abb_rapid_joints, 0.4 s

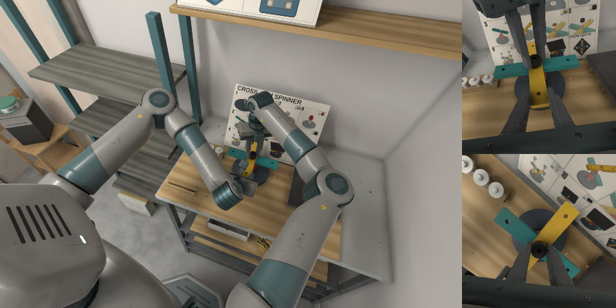R joints 89 15 -81 76 -93 98 22, 687 -40 132, 0 1 -100, 64 -77 -1, 31. L joints 98 1 -109 117 -132 100 127, 594 -54 116, 76 11 -64, 14 -99 0, 36. Torso joints 695. Camera 119 -234 851, 56 29 -77, 48 -88 2
T_ROB_R: MoveAbsJ [88.7,14.8,-80.7,76.3,-93.2,98.0,21.5], vmax, fine, tool0;
T_ROB_R: g_MoveTo 30.6;
T_ROB_L: MoveAbsJ [98.0,1.4,-108.5,117.4,-132.2,100.2,126.8], vmax, fine, tool0;
T_ROB_L: g_MoveTo 35.6;
Set_torso [695.0];

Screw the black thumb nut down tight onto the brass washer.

T_ROB_R: MoveAbsJ [88.1,14.6,-79.6,76.3,-94.3,99.1,83.0], vmax, fine, tool0;
T_ROB_R: g_MoveTo 0.2;
T_ROB_L: MoveAbsJ [97.9,1.3,-108.5,117.2,-132.1,100.3,126.8], vmax, fine, tool0;
T_ROB_L: g_MoveTo 0.0;
